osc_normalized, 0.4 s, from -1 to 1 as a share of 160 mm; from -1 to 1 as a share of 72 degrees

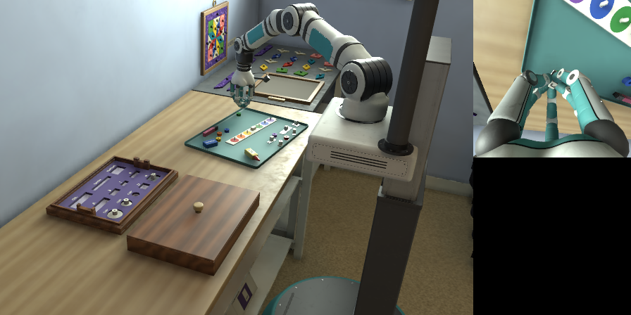R 599 -463 60, 0 -1 -100, 69 73 0, 8, tips 0 -12 146, 13 -4 147, 7 10 146, -8 10 146, -12 -4 146. Base. Camera -74 1402 866, 30 -83 -48, -93 -37 4

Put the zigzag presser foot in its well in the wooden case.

[0.109, 0.647, 0.166, 0.001, 0.001, -0.118, 1.00, 0.000, 0.000, 0.000, 0.000, 0.000, 0.000, 0.000, 0.000, 0.000, 0.000, 0.000, 0.000, 0.000, 0.000, 0.000, 0.000, 0.000, 0.000]
